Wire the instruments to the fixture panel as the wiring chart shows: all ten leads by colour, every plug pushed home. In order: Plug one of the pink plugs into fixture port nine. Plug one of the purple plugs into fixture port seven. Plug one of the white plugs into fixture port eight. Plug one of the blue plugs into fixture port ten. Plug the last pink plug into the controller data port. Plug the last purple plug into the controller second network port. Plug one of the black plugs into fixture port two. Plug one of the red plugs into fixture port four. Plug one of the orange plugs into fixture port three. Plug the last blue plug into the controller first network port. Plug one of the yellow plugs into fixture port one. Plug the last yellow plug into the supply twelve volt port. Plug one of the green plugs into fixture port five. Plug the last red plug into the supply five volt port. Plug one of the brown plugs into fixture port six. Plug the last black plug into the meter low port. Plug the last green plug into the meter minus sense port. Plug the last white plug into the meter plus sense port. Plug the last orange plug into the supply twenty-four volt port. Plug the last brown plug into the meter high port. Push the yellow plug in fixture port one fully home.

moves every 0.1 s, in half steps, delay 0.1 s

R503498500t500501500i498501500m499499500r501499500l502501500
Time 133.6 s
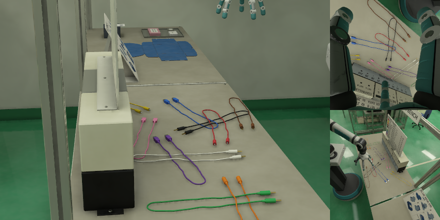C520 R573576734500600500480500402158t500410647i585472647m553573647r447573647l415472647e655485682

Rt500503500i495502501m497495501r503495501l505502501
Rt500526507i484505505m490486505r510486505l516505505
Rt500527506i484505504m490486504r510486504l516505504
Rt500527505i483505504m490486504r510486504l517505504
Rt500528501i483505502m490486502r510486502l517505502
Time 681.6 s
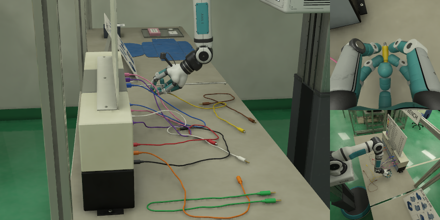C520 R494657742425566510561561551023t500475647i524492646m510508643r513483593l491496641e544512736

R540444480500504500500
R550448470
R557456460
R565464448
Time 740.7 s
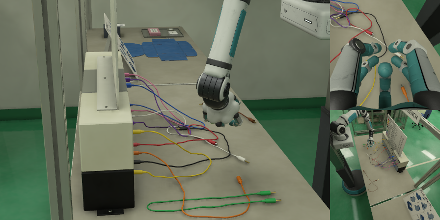C520 R548638608532566568531561427029t500476646i523492647m512517646r513483593l480494646e560506597

R515514533499558499500
R514514532499558499500
R513512533500558500500
R513512533500558500500
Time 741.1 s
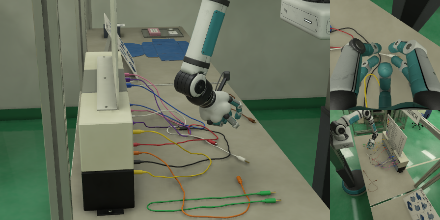C520 R551641614559565548496561421029t500475646i523492647m512517646r513483593l480494646e551508609

R511514532499558501500
R510512531499552501500
R508508527500542500500
R506506520500530500500
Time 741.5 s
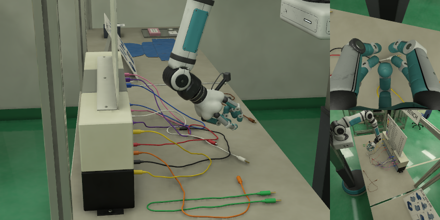C520 R554644620573566521465561429029t500475646i523492647m512517646r513483593l480494646e545509622

R503504511500520500500
R502500507500510500500
hold
hold
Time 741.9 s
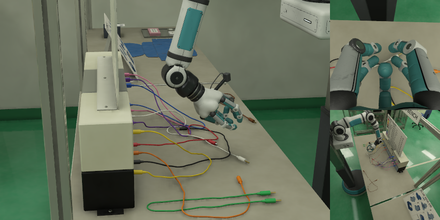C520 R554645622575565512456561434029t500475646i523492647m512517646r513483593l480494646e544509626

hold
B500503500
B501511500
B502522499
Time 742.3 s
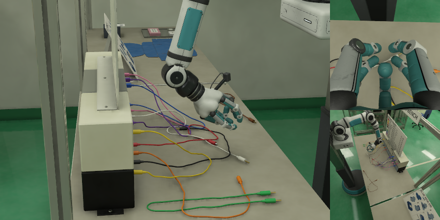C520 R554645620575565511456561434029t500475646i523492647m512517646r513483593l480494646e544509624

B503534499
R503500494 B504545499
B505553499
B505557499
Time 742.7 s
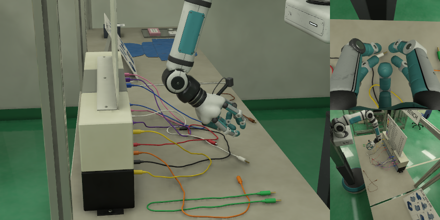C520 R555645605575565511456561434029t500475646i523492647m512517646r513483593l480494646e544509612

B505560499
B505561499
B505559499
B505554499
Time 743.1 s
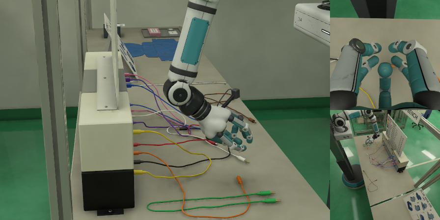C520 R556645575575565511456561434029t500475646i523492647m512517646r513483593l480494646e545509580

B504547499
B503538499
B503528499
B502516499
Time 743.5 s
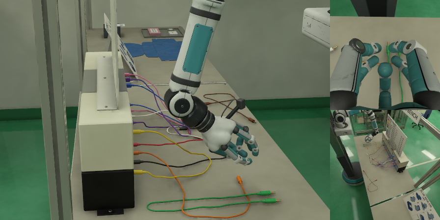C520 R556645558575565511456561435029t500475646i523492647m512517646r513483593l480494646e545509564

hold
hold
hold
hold
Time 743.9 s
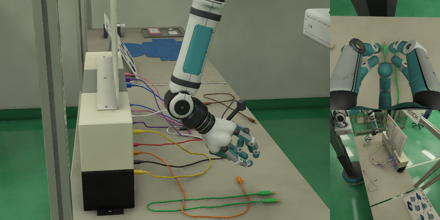C520 R556645558575565511456561434029t500475646i523492647m512517646r513483593l480494646e545509562

hold
hold
hold
hold
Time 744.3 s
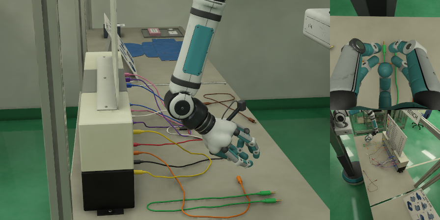C520 R556645557575565511456561435029t500475646i523492647m512517646r513483593l480494646e546509562

R503508503
R503520503
R502536504
R502548507
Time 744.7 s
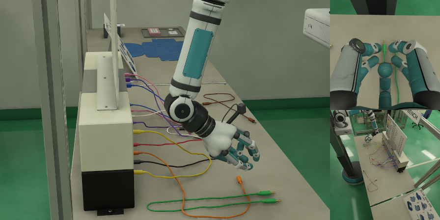C520 R556649558575565511456561435029t500475646i523492647m512517646r513483593l480494646e545513562

R503556506
R503554506
R503542506499500501500
R503526506
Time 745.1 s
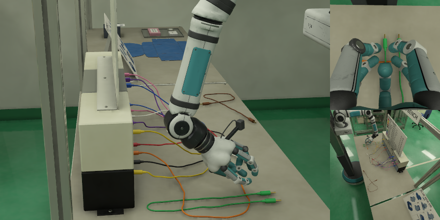C520 R556661558575565511456561434029t500475646i523492647m512517646r513483593l480494646e544524562

R503512503
hold
hold
hold
R509500503
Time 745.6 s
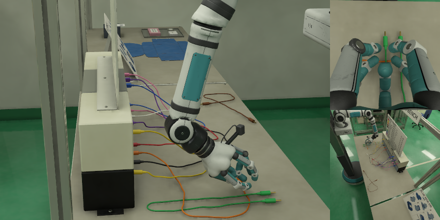C520 R556662559575566510456561434029t500475646i523492647m512517646r513483593l480494646e544526562

R516502504
R528508505500498500500
R538512506500496500500
R541518506500496500500
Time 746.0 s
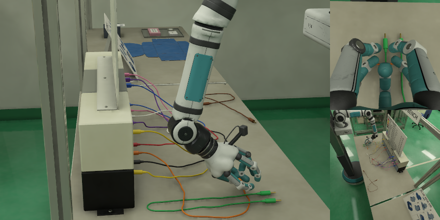C520 R561664559575566511456561434029t500475646i523492647m512517646r513483593l480494646e544526561

R538522506
R528524505500498500500
R519524504
R509522503
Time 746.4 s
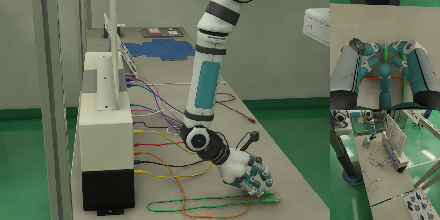C520 R567668560575565513458561433029t500475646i523492647m512517646r513483593l480494646e544529560

R506518503
R503510503
R503506503m499501501l500501501
Rm498502502l499503502
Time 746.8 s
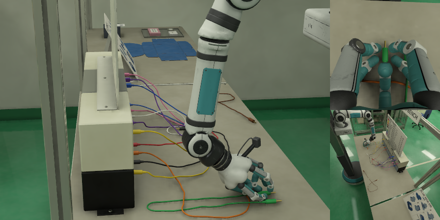C520 R568672560575565513458561433028t500475646i523492647m513515646r513483593l482492646e545532560

Rm496504502l497505502
R506504503m494507503l495507503
Rm493509502l493509502
Rm493510502l492510502
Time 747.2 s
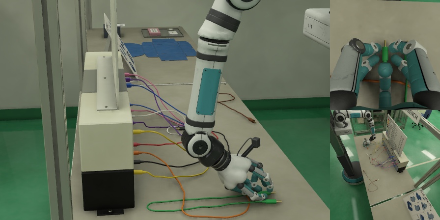C520 R568672560575565513458561433027t500475646i523492647m513514647r513483593l482492647e545532560

Rm489494497l508508497
Rm488490492l513508492
Rm489491492
Rm495499497l503505497
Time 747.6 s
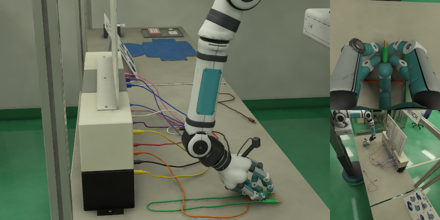C520 R568673560575565513458561433022t500475646i523492647m507509644r513483593l488495644e545533560

Rm493499498l503507498
Rm493499497l503507497
Rm493498497
hold
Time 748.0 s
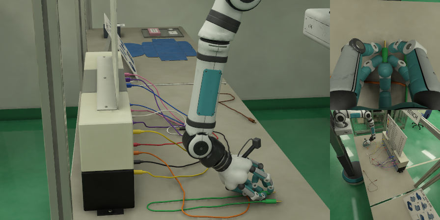C520 R568673560575565513458561433022t500476646i523492647m507509644r513483593l488496644e545533560

hold
hold
hold
hold
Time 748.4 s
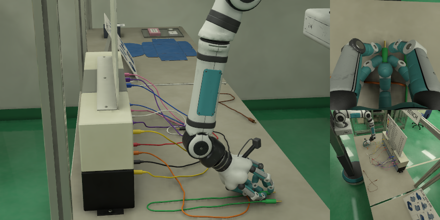C520 R568673560575565513458561433022t500476646i523492647m507509644r513483593l488496644e545533560

hold
R501494501
R501486501
R501476501
R503468503
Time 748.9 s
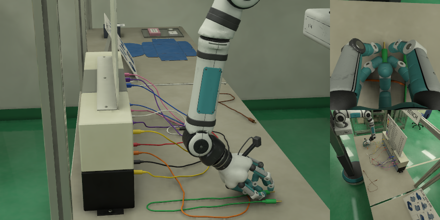C520 R568670560575565513458561433023t500476646i523492647m506511644r513483593l486498644e545530560

R500462503
R500460503
R501468501
R501478501
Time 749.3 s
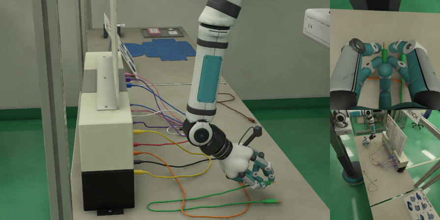C520 R568663560574566513458561433023t500476646i523492647m506511644r513483593l486498644e544524560

hold
hold
hold
hold
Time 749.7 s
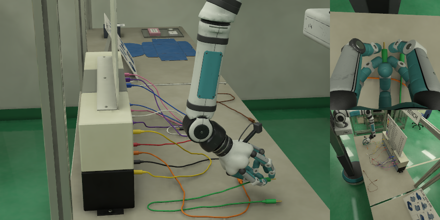C520 R568661560574566513458561433023t500476646i523492647m506511644r513483593l486498644e545521560

R503486506500504500500
R505470510500508500500
R505448515500514500500
R505430521500520500500
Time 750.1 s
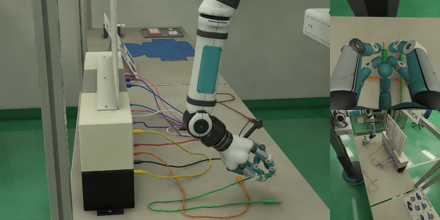C520 R569657561575565510455561435023t500476646i523492647m506511644r513483593l486499644e544518561

R507412528499528501500
R508404532500532500500
R506414538499536499500m494495496l507504496
R503430541499542499500m492494495l508505495
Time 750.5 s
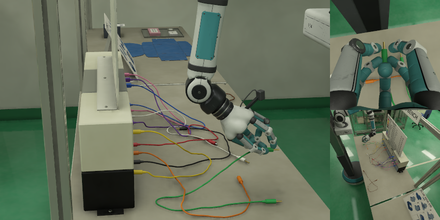C520 R570637567574566490439560448023t500476646i523492647m506511644r513483593l486499644e546496577

R499448545500548497500m491493494l509506494
R496462548500554497500m491492493l510506493
R496472551500558500500m491492492l511506492
R496478554500560500500m490491492l512506492
